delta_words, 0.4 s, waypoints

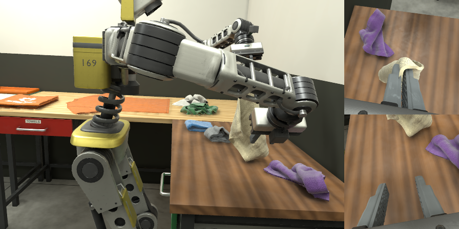R 244 211 688, -1 66 75, 100 0 1, 40. L 277 72 984, 8 80 -59, -99 13 5, 4. Base. Camera 1184, 1 22 97, 100 -5 0

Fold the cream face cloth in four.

R up 1 tipaway 1 L left 22 up 50 near 7 tipnear 4 ccw 3 tipleft 7 open 2 B500500500
